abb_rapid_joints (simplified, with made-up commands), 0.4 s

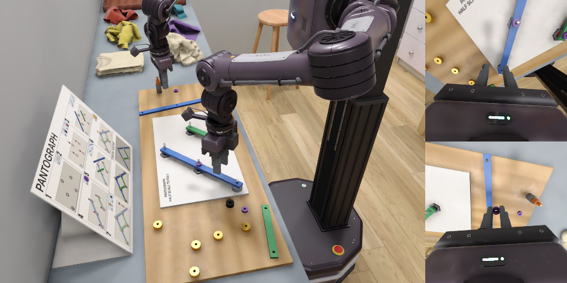R joints 99 38 -119 85 -67 9 123, 533 -239 887, 0 0 -100, 25 -97 0, 15. L joints 101 55 -118 114 -70 -2 108, 417 245 894, 0 0 -100, -62 -78 0, 31. Torso joints 751. Base. Camera 540 923 1541, -12 -77 -63, -98 18 -3
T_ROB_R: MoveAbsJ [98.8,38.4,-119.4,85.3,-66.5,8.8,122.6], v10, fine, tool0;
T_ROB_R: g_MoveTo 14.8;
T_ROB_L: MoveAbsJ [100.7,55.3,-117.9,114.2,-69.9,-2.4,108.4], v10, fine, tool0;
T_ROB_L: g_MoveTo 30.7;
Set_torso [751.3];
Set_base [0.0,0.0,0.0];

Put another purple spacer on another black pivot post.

T_ROB_R: MoveAbsJ [96.4,24.1,-116.6,79.9,-67.2,9.8,121.7], v300, fine, tool0;
T_ROB_R: g_MoveTo 0.0;
T_ROB_L: MoveAbsJ [101.6,71.1,-124.1,117.7,-67.4,-7.2,94.4], v300, fine, tool0;
Set_torso [752.3];
Set_base [-0.2,-0.2,0.0];
